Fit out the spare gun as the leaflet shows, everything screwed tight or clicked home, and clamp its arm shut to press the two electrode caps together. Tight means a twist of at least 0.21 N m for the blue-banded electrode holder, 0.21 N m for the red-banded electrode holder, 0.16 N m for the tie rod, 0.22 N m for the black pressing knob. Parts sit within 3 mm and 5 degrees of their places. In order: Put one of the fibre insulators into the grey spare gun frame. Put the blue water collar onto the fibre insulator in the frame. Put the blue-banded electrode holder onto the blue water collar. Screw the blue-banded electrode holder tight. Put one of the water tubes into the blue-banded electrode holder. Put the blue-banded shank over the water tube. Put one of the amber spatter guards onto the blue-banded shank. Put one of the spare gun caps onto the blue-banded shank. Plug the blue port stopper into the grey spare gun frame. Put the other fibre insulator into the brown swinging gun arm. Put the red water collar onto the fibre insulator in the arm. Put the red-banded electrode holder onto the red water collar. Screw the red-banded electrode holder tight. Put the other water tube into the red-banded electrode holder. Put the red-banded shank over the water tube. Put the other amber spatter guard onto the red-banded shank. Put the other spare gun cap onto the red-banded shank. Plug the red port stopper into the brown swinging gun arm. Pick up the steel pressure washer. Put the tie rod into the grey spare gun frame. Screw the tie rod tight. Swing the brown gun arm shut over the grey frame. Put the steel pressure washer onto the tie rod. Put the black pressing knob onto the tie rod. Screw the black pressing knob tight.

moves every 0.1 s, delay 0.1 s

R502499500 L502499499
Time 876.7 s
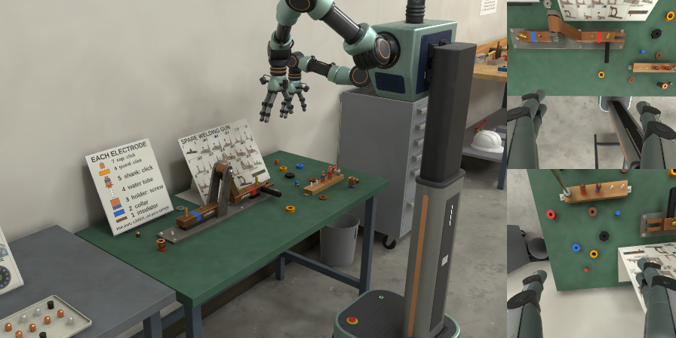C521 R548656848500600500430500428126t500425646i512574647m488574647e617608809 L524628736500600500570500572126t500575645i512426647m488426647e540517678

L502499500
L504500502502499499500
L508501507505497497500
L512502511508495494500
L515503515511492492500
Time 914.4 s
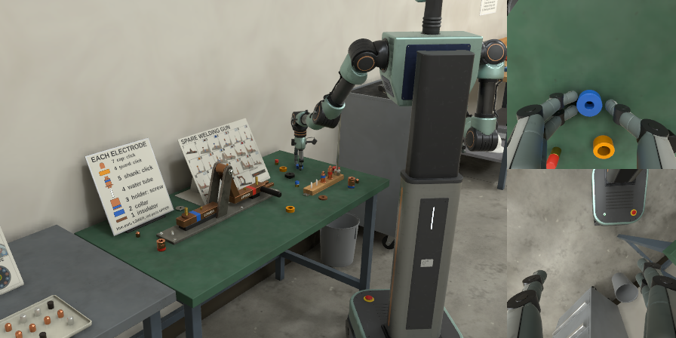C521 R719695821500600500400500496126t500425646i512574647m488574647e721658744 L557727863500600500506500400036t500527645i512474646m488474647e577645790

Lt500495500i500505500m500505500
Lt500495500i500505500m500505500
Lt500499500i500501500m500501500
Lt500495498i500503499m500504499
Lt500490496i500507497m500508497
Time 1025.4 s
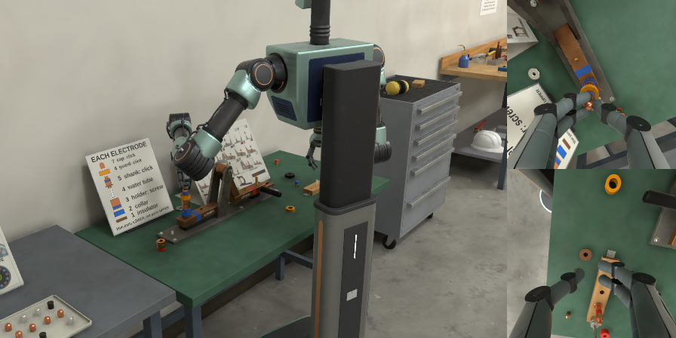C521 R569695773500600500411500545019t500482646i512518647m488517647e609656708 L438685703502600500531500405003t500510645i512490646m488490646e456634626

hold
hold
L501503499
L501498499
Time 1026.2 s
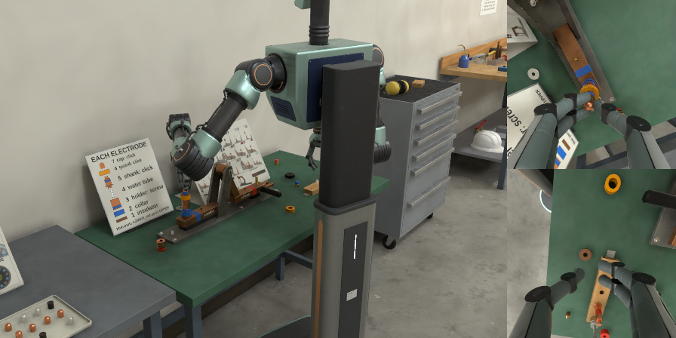C521 R569695773500600499411500545019t500482646i512518647m488517647e609656708 L438685703503600500532499405003t500510645i512490646m488490646e455633626

hold
hold
R495506511500505500500t500492500i500507500m500508500 Lt500491496i500507497m500507497
R487513524500511500500 Lt500500499i500501500m500501500
R482518533500515500500 Lt500502500i500499500m500499500
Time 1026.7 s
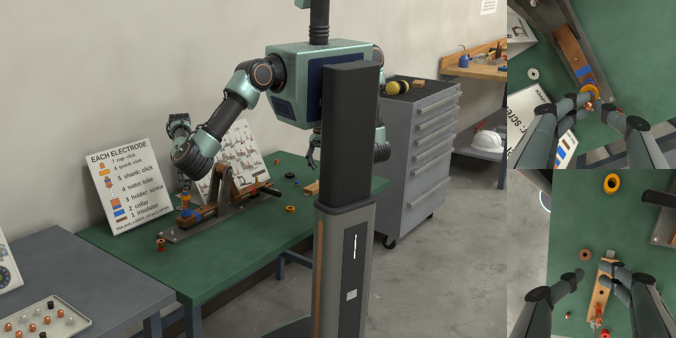C521 R567697776500600500413500550025t500479646i512520647m488520647e607657713 L438685703503600500532499405004t500510645i512490646m488490646e455633626

R480520536500517500500m500503500 Lt500503500i500498500m500497500
R478521538501518501500 Lt500503499i500496499m500496499
R478520537501517501500 Lt500508500i500492500m500492500
R479520537501517500500 Lt500511500i500487500m500488500
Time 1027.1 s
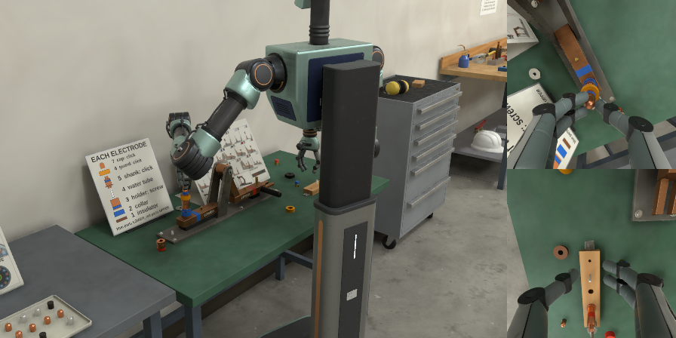C521 R557705792500600499428501569034t500474646i512524647m488525647e599659728 L438684703502600500532499405010t500514645i512487646m488486646e455632626

R480520534501516500500 L501498499t500509500i500491500m500492500
R486520526501512501500 L501488499i500496500m500496500
R492517515500507501500 L502477499
R498510505 L502468499
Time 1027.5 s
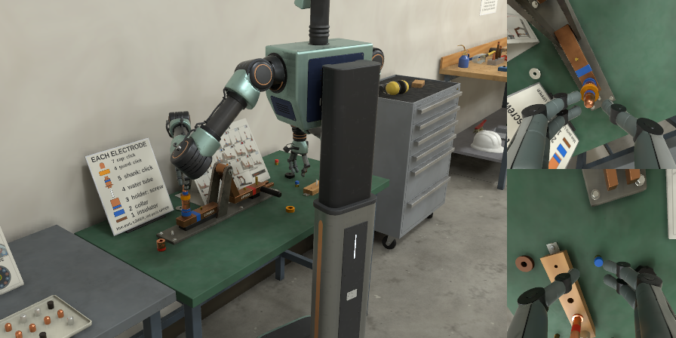C521 R550714805500600499444501583034t500474646i512524647m488525647e593657739 L438681703502600500532499405029t500524645i512477646m488478646e451628625

R500503500 L501465499
L501470499
L501478500
L501488500
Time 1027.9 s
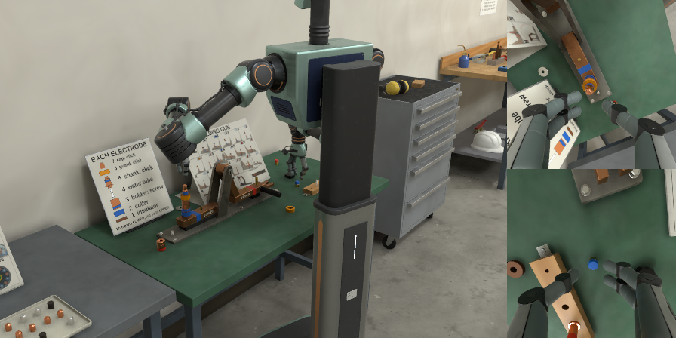C521 R549716806500600499444500583034t500474646i512524647m488525647e593657739 L438669703502600500531499405029t500524645i512478646m488478646e441615624

hold
hold
hold
R502507499501501500500
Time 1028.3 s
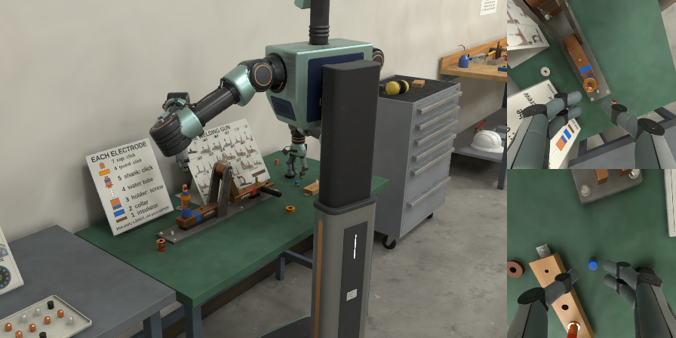C521 R549716806500600500444500583034t500474646i512524647m488525647e593657739 L438667703502600500532499405029t500524645i512478646m488478646e440613624

R503515499
R503517499
R502516500
R501512500500500500500
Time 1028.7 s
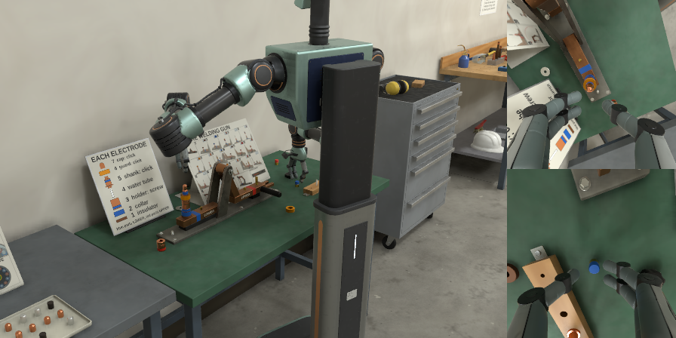C521 R550722805500600500445500584034t500474646i512524647m488525647e593658739 L438667703503600500532499405029t500524645i512478646m488478646e440613624

R501508500
R501504500
hold
hold
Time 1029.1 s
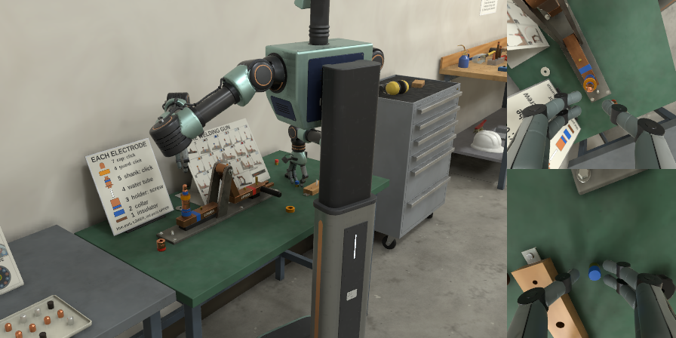C521 R550725806500600500445500584034t500474646i512524647m488525647e593657739 L438667703503600500532499405029t500524645i512478646m488478646e440613624

Rt500505500i500495500m500496500
Rt500506500i500494500m500495500
Rt500506500m500495500
Rt500506500i500494500m500495500
Rt500506500i500494500m500495500
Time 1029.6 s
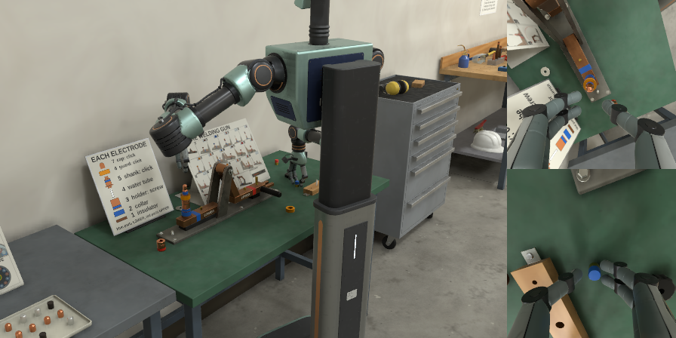C521 R550725806500600500445500584023t500480646i512519647m488521647e593657739 L438667703503600500532499405029t500524645i512478646m488478646e440613624

Rt500506500i500494500m500495500
Rt500506500i500494500m500495500
Rt500506500i500494500m500495500
Rt500501499i500499499m500495500
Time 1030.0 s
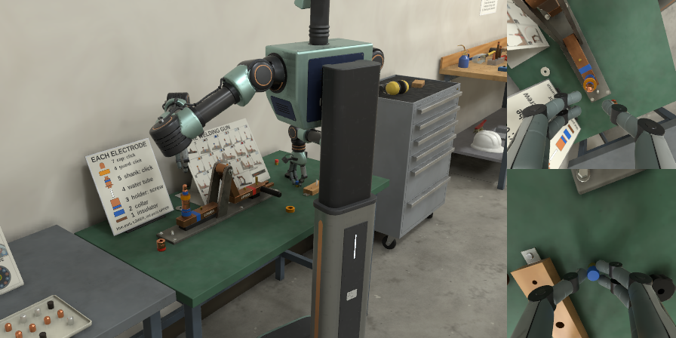C521 R550725806500600500445500584011t500486646i512514647m488515647e593657739 L438667703503600500532499405029t500524645i512478646m488478646e440613624

Rt500500499i500499499m500495500
Rt500503499i500496499m500499500
Rt500507498i500494498m500498499
Rt500510497i500492498m500497498
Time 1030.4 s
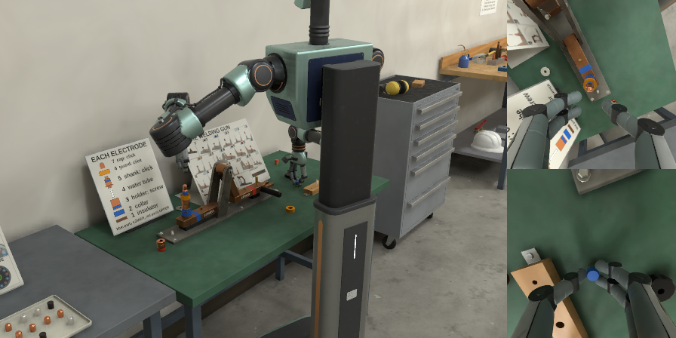C521 R550725806500600500445500584010t500486646i512513647m488512647e593657739 L438667703503600500532499405029t500524645i512478646m488478646e440613624

Rm500496498
R501498500
R501492499
R503485498i500492497
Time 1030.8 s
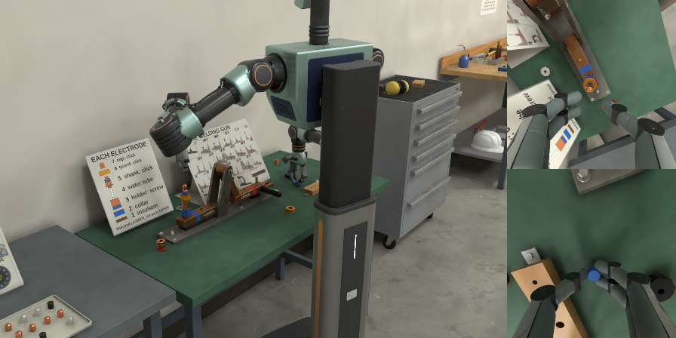C521 R550725806500600500445500584008t500488646i512513648m488512647e593658739 L438667703503600500532499405029t500524645i512478646m488478646e440613624

R508480495
R514478491
R525476484
R535475479
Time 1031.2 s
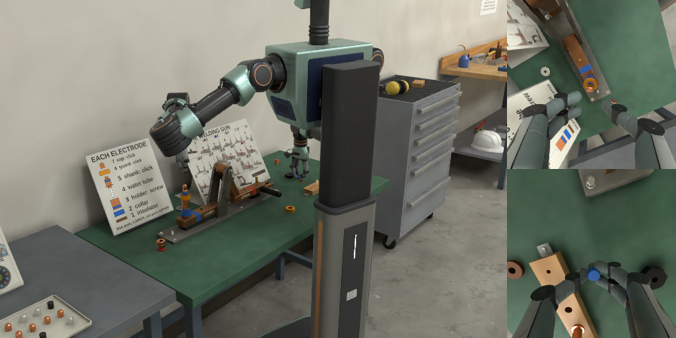C521 R554716803500600500445500584008t500488646i512513648m488512647e599658735 L438667703503600500532499405029t500524645i512478646m488478646e440613624

R540474475t500509497i500491497m500495498
R540475475t500510496m500494497
R540474474i500490496
R538475476
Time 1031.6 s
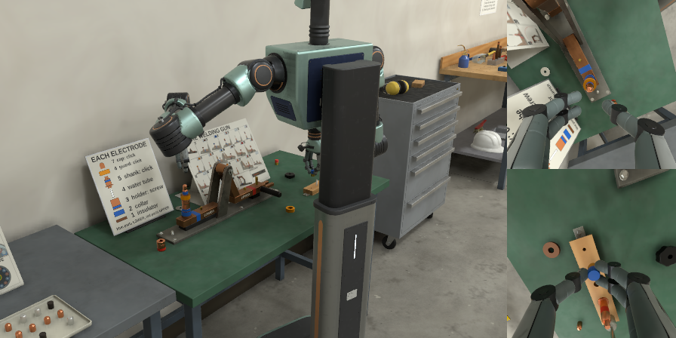C521 R570706793500600501445499584008t500488646i512513648m488512646e620656728 L438667703503600500532499405029t500524645i512478646m488478646e440613624

R532479480m500494498
R524485485
R514492492
R505497497
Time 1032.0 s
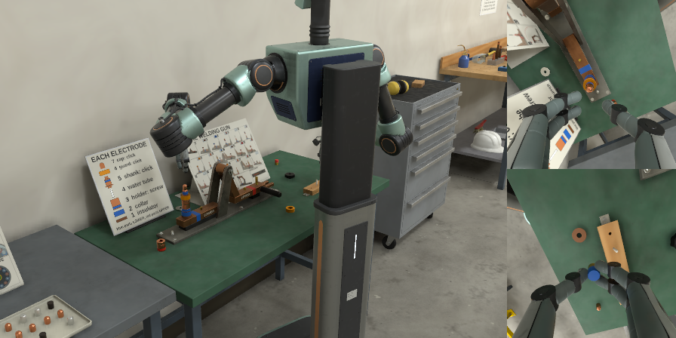C521 R582698785500600501445500584008t500488646i512513647m488512646e637650728 L438667703503600500532499405029t500524645i512478646m488478646e441614624

hold
hold
hold
hold
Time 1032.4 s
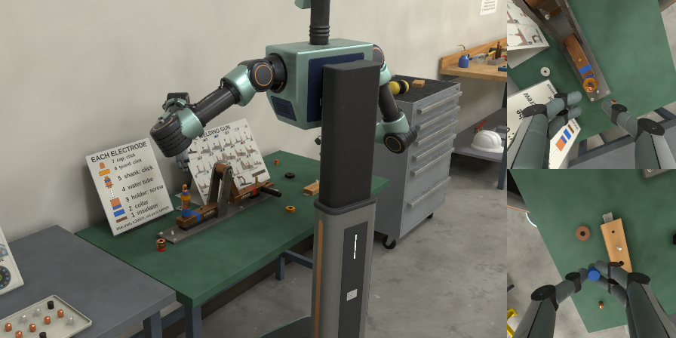C521 R582698785500600500445500584008t500488646i512513647m488512646e637650729 L438667703503600500532499405029t500524645i512478646m488478646e441614624

B499501503
B497503510
B493506521
B489508533
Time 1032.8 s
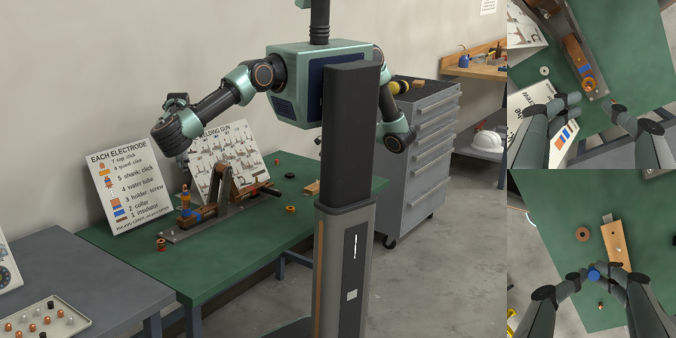C521 R580698784500600500444500583008t500488646i512513647m488512646e636650729 L437667700502600500533499406029t500524645i512478646m488478646e442614618

B486511544
B483514554
B479516563
B477517568
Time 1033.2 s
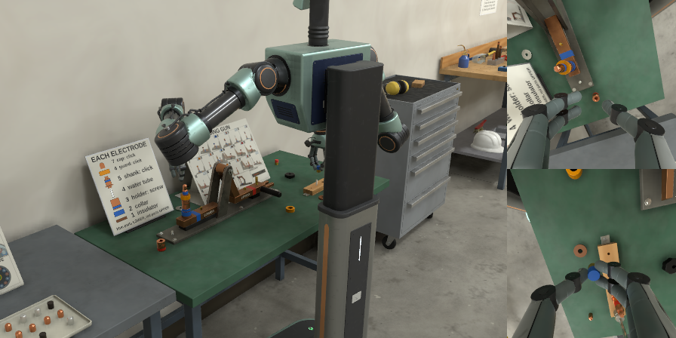C521 R565698778500600500433500574008t500488646i512513647m488512646e627650731 L435667674502600500546499411029t500524645i512478646m488478646e452613592

B475519575
B475519578
B474519580
B473520582
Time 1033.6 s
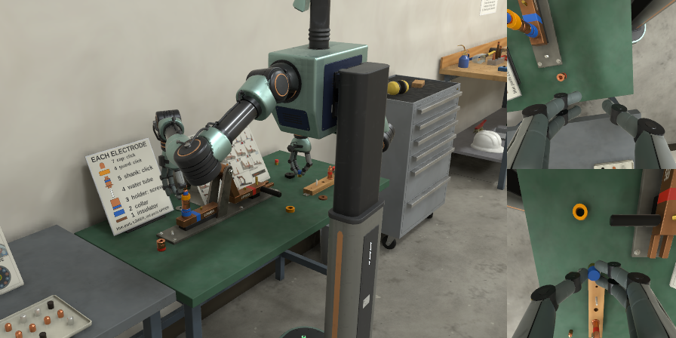C521 R543698763500600500418500557008t500488646i512513647m488512646e614650731 L439667633502600501565499424029t500524645i512478646m488478646e475613557

B473520580
B475518575
B476517571
B479515563
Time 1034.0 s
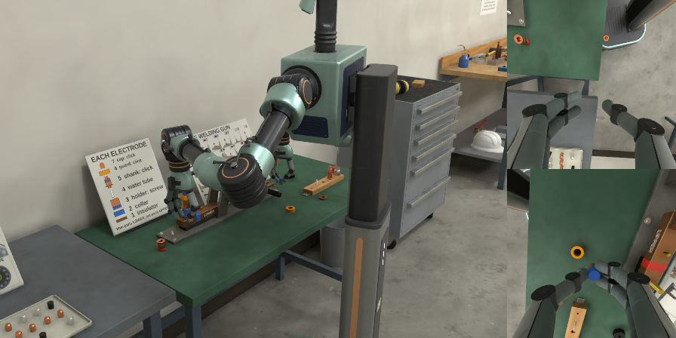C521 R525697743500600501407500537008t500488646i512513647m488512646e601650729 L453667593502600502580499440029t500524645i512478646m488478646e504613527

B482514556
B486512547
B489509536
B492506524
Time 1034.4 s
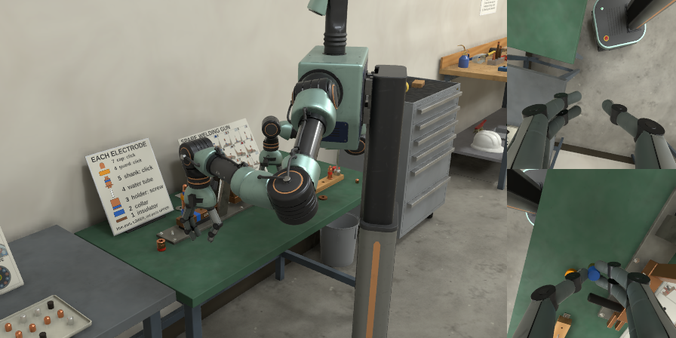C521 R515697727500600500402500522008t500488646i512513647m488512646e593650725 L468667568502600502589500454029t500524645i512478646m488478646e526614513

B496503512
hold
hold
hold
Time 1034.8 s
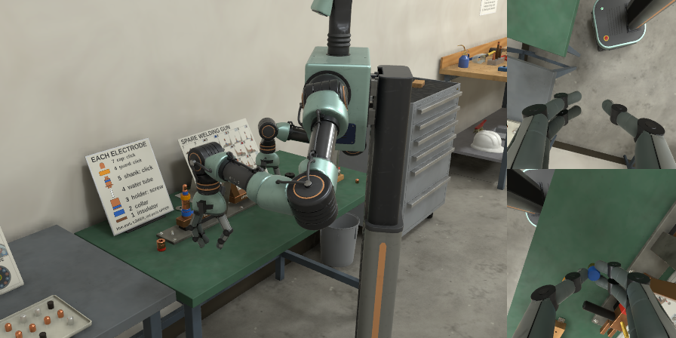C521 R513698724500600500402500519008t500488646i512513647m488512646e592650725 L471667564502600502590499457029t500524645i512478646m488478646e530614511

hold
hold
hold
hold
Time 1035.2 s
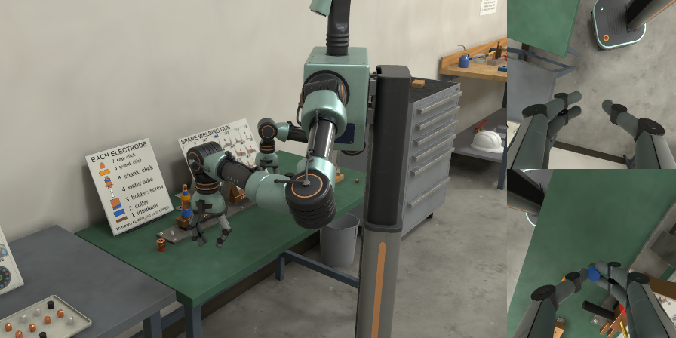C521 R513698724500600500402500519008t500488646i512513647m488512646e592650725 L471667564502600502590499457029t500524645i512478646m488478646e530614511

hold
R499500498
R492500486
R483500471
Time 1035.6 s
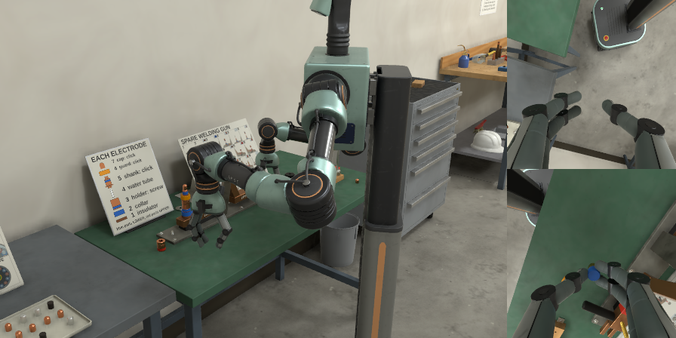C521 R513698724500600500402500519008t500488646i512513647m488512646e590652720 L471667564502600502590499456029t500524645i512478646m488478646e530614511

R473500462
R466500462
R457500475500501500500
R452500492
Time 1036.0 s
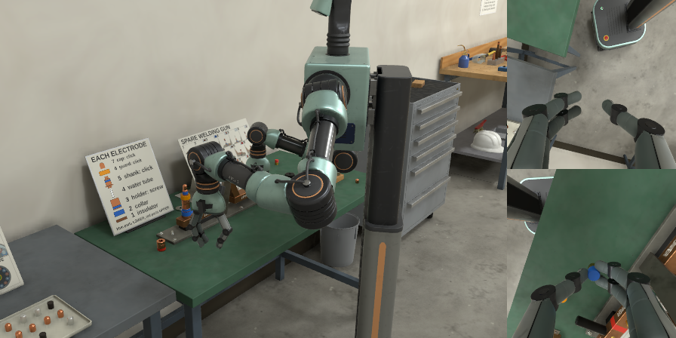C521 R500698709500600500402500519008t500488646i512513647m488512646e573658692 L471667564502600502590499456029t500524645i512478646m488478646e530614511

R447501506
R449501514
R449499516
R449499514
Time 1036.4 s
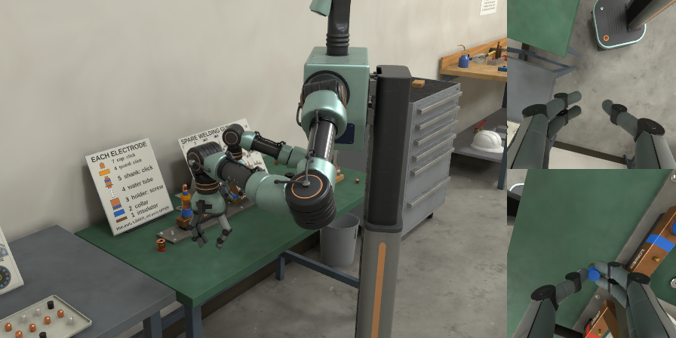C521 R477699711501600500402501520008t500488646i512513647m488512646e551657697 L471667564502600502590499456029t500524645i512478646m488478646e530614511

R449499513
R451500514
R462505512
R476509508
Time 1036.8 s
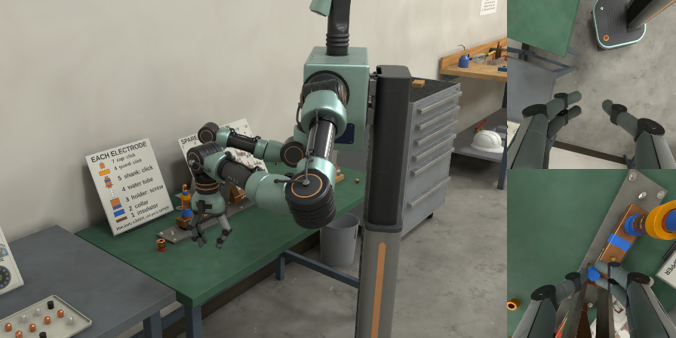C521 R456699717501600500402501520008t500488646i512513647m488512646e532650703 L471667564502600502590499456029t500524645i512478646m488478646e530613511

R490507504
hold
hold
hold
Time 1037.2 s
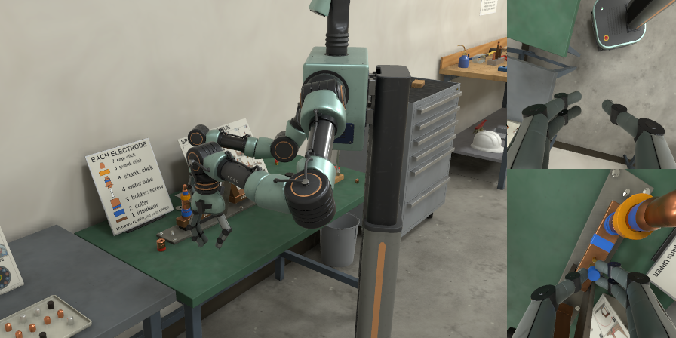C521 R452702718500600500402500520008t500488646i512513647m488512646e530649704 L471667564502600502590499456029t500524645i512478646m488478646e530613510

R501500501
hold
hold
hold
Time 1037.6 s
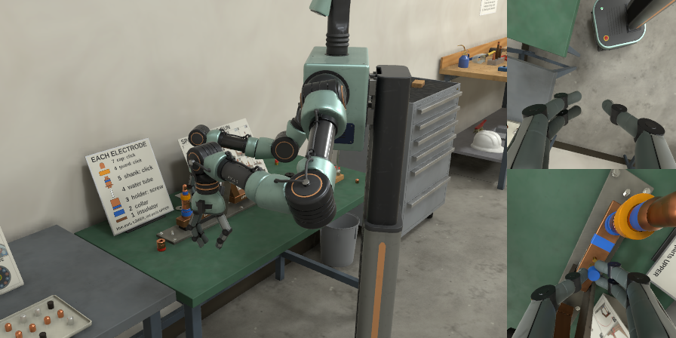C521 R451702718500600500402500520008t500488646i512513647m488512646e530649704 L471667564502600502590499456029t500524645i512478646m488478646e530613511

R499506499501500497500
R497513499503500495500
R497513498502500496500
R499509499501500498500
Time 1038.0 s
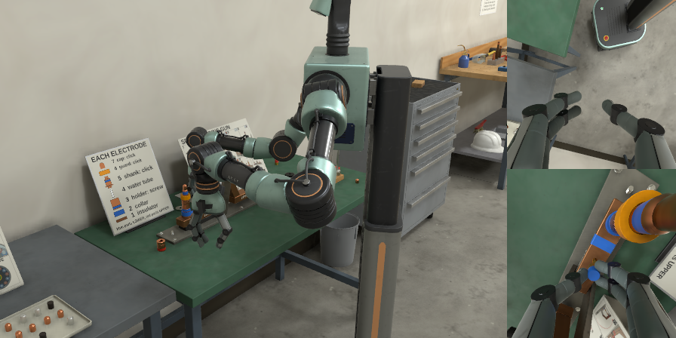C521 R451706718505600502402504520008t500488646i512513647m488512646e526647703 L471667564502600502590499456029t500524645i512478646m488478646e530613511

R501506501
R501505501
R502503501
hold
